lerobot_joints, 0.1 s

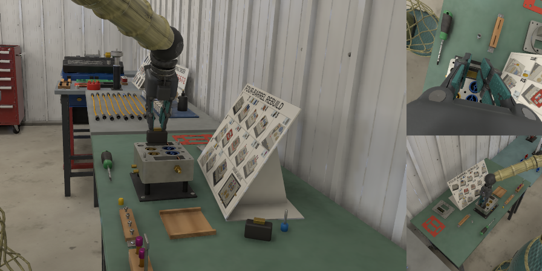R joints 133 52 45 119 -55 -55 -45, 636 -181 168, -2 37 -93, 100 2 -1, 23. Torso joints 587. Base. Camera 447 -1247 413, 29 92 -26, 96 -28 6
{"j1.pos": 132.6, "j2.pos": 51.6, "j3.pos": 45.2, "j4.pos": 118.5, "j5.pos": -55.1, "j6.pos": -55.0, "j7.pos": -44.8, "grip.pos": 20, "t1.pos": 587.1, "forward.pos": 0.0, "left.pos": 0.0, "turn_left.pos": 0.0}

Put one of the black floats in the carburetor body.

{"j1.pos": 132.4, "j2.pos": 51.6, "j3.pos": 44.9, "j4.pos": 118.6, "j5.pos": -55.3, "j6.pos": -54.6, "j7.pos": -44.9, "grip.pos": 0, "t1.pos": 587.1, "forward.pos": 0.0, "left.pos": 0.0, "turn_left.pos": 0.0}
